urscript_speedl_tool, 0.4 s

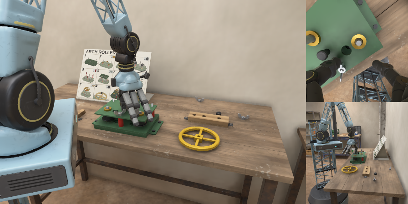R -103 408 832, 0 100 0, 51 0 -86, 73, tips 0 -49 176, 30 125 157, 0 47 178, -30 125 157. Base. Camera 510, 0 40 92, 100 1 0

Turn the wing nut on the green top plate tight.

speedl(in_tool([-0.037, 0.074, 0.000, 0.00, 0.00, 0.00]), a=5)
rq_move(148)
set_thumb([0.000, 0.000, 0.000])
set_index([0.000, 0.000, 0.000])
set_middle([0.000, 0.000, 0.000])
set_ring([0.000, 0.000, 0.000])
set_base([0.000, 0.000, 0.000])
